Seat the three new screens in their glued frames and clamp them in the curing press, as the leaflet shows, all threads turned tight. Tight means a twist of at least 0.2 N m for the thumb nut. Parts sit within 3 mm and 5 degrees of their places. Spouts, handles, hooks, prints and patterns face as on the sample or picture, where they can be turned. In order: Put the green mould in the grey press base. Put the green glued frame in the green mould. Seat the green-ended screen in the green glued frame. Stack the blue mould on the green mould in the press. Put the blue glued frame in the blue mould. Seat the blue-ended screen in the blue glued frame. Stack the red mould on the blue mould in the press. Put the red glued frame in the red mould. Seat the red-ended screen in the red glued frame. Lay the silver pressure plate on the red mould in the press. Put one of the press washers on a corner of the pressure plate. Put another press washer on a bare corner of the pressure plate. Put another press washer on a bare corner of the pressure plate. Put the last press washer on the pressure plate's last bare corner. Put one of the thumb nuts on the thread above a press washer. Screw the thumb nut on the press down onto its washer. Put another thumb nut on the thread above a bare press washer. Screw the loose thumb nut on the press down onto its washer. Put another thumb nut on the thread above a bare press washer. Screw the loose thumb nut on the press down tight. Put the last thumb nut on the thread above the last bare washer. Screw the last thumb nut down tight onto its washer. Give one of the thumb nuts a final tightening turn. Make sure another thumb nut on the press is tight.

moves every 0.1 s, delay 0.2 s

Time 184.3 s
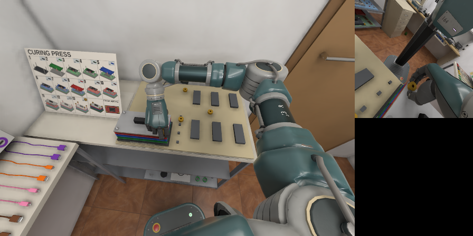C554 R486617320500600500509500400021t516530624i524566625m506566625r490540565l479539559e558563327 E483553

R501499498500559500500t503512497r500500497l501501498
R500499498500559500500t504513496i499493498m499493497l501501498e549493476
R499499498500557501500t505514496r500500497l501501498
R499499498500550501500l500500498
R499499498500544501500r500501497l500500498
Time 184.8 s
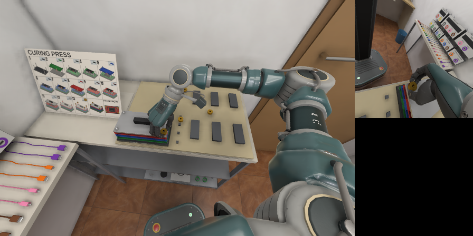C554 R487617320501600500418501442019t514531624i524565625m506566625r490540561l479540555e580563318 E483553

R499499498501541501500l500500498
R499499498501540501500
R499499498500539501500t503513496r499501499l500501499
R499499498500540500500
R499499498500542500500
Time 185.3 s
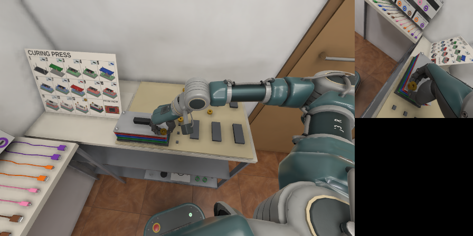C554 R486617320500600500403500525019t515531624i524565625m506565624r490541557l479541552e592561310 E483553

R498498498500544501500i498492498r500501499l500501499
R498499498500549501500
R498499499500555500500t502512497m500494498
R498499499500556500500t501505499i500496499m500497499e441519527
R498499499501554500500t499500500i501500500m500501500r500499501l500499501
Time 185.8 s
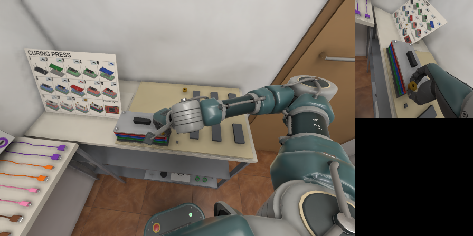C554 R486617320499600500448500586019t515531624i523565625m506565624r490542556l478542551e583567315 E483553

R499499499501542499500t500500499i500502500m500502500e452507516
R499499499500522499500t501499500i500503500m500502500
Rt501499500i500503500m500502500
Rt501499500m500502500
Rm500501500
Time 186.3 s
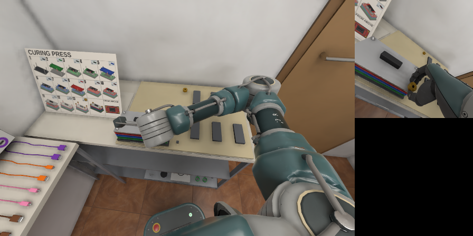C554 R486617320499600501516499599025t514528624i524567625m506567624r490541557l478541552e559574325 E483553

R499500498500489499500m500499500e511483501
R499500498500469499500m500499500e533470496
R501499499500453499500t500499500m500500501r500499502l501500501e555477484
R502499499500444499500t500498500m500501500r500499504l500500503
R501499499500443500500l500499504
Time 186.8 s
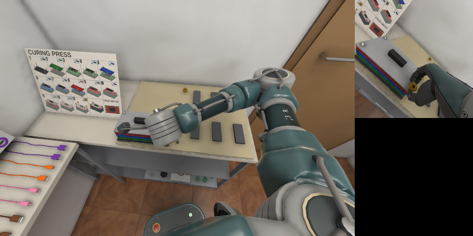C554 R486617320500600501486499599026t515527624i524569625m506568625r490541557l478541552e564567325 E483553

R499499499501448501500t500498500i500501500m501501500r500500506
R499500499500453501500
R500500499500457500500l501499503
R500499500500460500500r500500502
R499499500500463501500l501499503e502489499
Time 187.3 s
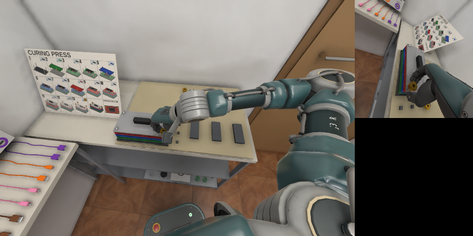C554 R486617320501600500408500539030t515524624i524569625m507569625r490540565l478540557e590559311 E483553

R499499500500463501500
R500499500500462500500
R499500500500461500500e487517509
R499500499500457500500
R500500498500450499500
